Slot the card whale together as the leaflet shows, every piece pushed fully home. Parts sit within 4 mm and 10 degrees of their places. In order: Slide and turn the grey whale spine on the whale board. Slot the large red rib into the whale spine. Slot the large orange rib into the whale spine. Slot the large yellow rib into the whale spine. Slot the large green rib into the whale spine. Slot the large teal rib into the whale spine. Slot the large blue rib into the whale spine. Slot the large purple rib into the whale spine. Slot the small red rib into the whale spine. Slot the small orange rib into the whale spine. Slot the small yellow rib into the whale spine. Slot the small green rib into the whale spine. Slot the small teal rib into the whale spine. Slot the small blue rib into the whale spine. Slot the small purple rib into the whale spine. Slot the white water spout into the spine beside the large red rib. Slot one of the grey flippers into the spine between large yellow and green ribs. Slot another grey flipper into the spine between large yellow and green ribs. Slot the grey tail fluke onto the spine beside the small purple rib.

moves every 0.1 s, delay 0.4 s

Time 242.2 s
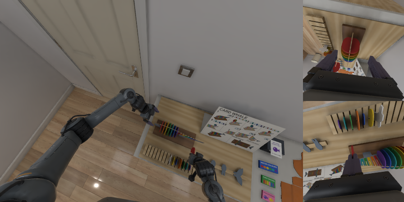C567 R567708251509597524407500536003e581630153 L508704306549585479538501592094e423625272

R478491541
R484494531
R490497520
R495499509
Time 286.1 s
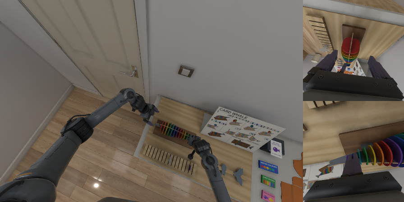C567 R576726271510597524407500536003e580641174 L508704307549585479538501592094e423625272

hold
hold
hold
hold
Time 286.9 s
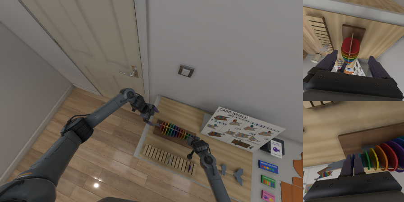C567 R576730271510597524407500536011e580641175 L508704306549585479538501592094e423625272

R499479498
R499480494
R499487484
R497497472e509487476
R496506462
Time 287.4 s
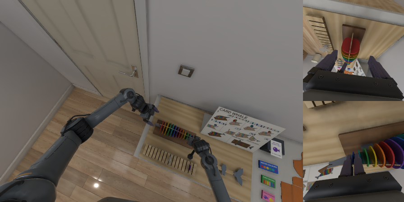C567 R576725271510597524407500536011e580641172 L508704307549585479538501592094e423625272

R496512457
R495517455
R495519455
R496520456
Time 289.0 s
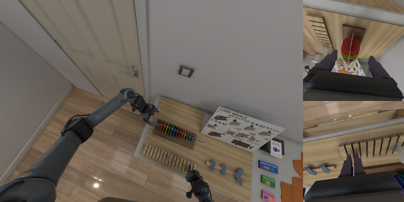C567 R570738220509597524407500536011e585622145 L508704306549585479538501592094e423625272

R500507500
R500514500
R499516501
R500516500
R500512500
R500507499
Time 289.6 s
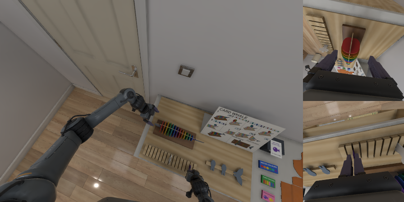C567 R570741220509597524407500536011e584624146 L508704306549585479538501592094e423625272

R500503499
R500501500
hold
R500500500500500500489
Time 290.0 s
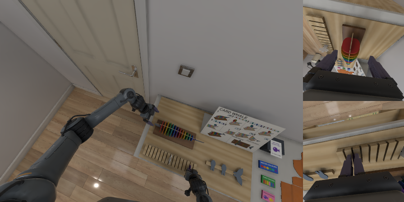C567 R570746220509597524407500536011e583627148 L508704307548585479538501592094e423625272

R500500500
hold
hold
hold
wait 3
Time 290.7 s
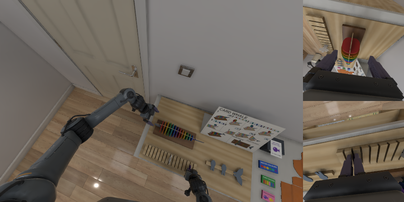C567 R570746220509597524407500536008e583627149 L508704307549585479538501592094e423625272

R500492500
R500484501e508492494
R502482503
R503482507
R505476517
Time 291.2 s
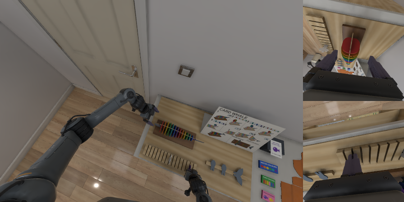C567 R570746220509597524407500536003e583626148 L508704307549585479538501592094e423625272

R507470526
R509468533
R509471537
R508475542
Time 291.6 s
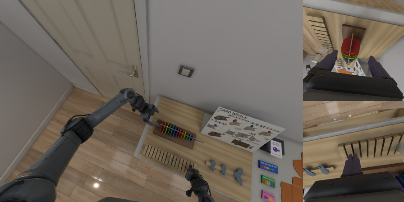C567 R571738223509597524407500536003e587623146 L508704306549585479538501592094e423625272

R507479545500501500500
R508484546
R508488547
R508492545
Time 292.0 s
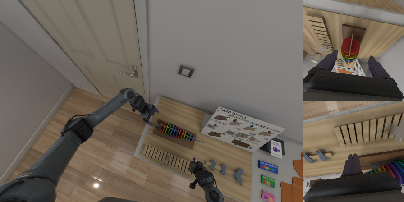C567 R575724238509597524407500536003e588626150 L508704306549585479538501592094e423625272

R507496540
R505498527
R502499515
R501500506
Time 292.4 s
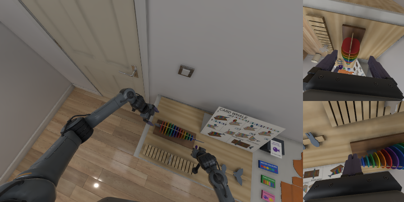C567 R578717258510597524407500536003e583636163 L508704306549585479538501592094e423625272

hold
hold
hold
hold
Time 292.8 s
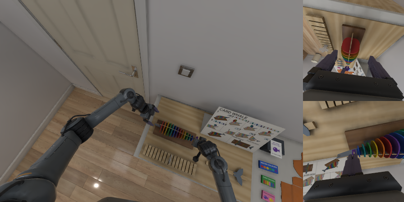C567 R580717269510597524407500536003e581640170 L508704306549585479538501592094e423625272

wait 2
R500505500
R500511499e507499503
R500514500
R501516500
R500514500
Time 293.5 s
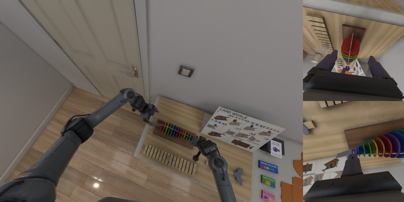C567 R580717269510597524407500536003e581640170 L508704306549585479538501592094e423625272

R500510500
R500509500
R500509500
R500509500
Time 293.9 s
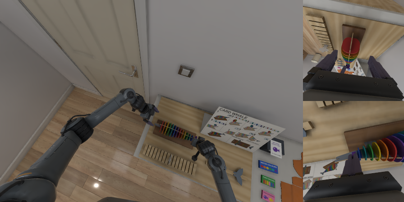C567 R580723269510597524407500536003e583640172 L508704307549585479538501592094e423625272

R500508500
R500507500
R500505500500500500510
R500503500500500500508
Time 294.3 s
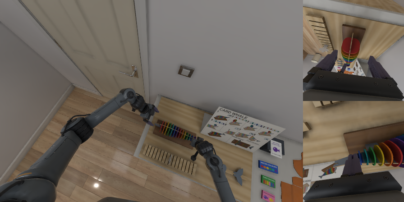C567 R580728269510597524407500536003e584640173 L508704306549585479538501592094e423625272

hold
hold
R500500500
hold
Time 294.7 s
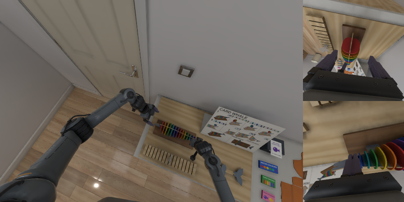C567 R580730269510597524407500536003e584640174 L508704306549585479538501592094e423625272

hold
hold
hold
R500491500 L503502493500495501460
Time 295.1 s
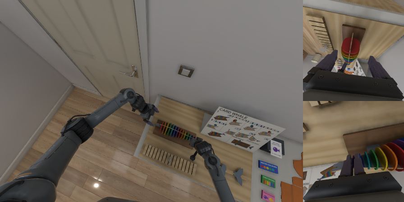C567 R580731269510597524407500536011e584640174 L508704306549585479538501592094e423625272

R500482500 L507505485500490502460
R502480497499500501500 L512510473499483502460
R505482495497500501500 L516512465499476503500
R514490486495500502500 L518513459499473503500
R524501478495500502539 L519513458499472503460
R531511474495500502500 L518514458498471504460
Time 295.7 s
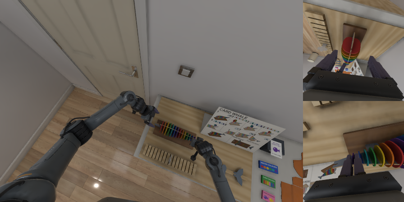C567 R575733271509597524406500535011e578647174 L505713304549586485527502596094e415637266

R535517471495500502500 L518514457498471504460
R535521470495500502500e508497497 L518513457499472504468
R534523471495500501500 L517514457499472504500
R535523472496500501500 L517514457499471503500
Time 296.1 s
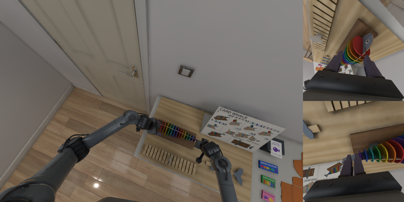C567 R588723262507598517407500536011e578640169 L518712284547588503487504599050e418640246

R535523472496500502500 L517514457499471503500e522506490
R534523472495500502500 L516514457499472504500e531505496
R531521475495500502500 L516513459499472504500e539504495
R524515479495501502500 L514512462499475504500
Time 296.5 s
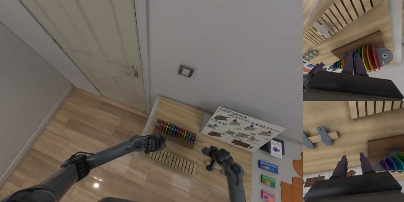C567 R604732249504599510407500536050e582638168 L526718265536591519445505583011e422645231

R516508485496500501500 L511509468499479503500
R508503494 L507506480500486502500
R501501498499500500500 L503503490500493501500
L501501497500497501500
